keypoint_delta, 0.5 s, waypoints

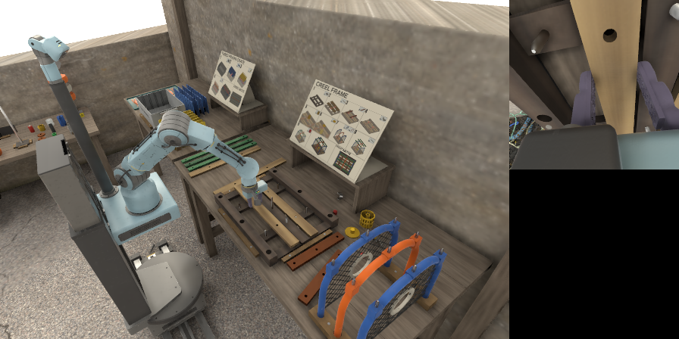R -83 901 964, 0 100 -1, 84 0 55, 39. Base. Camera 950, -5 60 80, 100 8 0

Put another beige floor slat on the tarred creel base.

R499510502534500520469499477
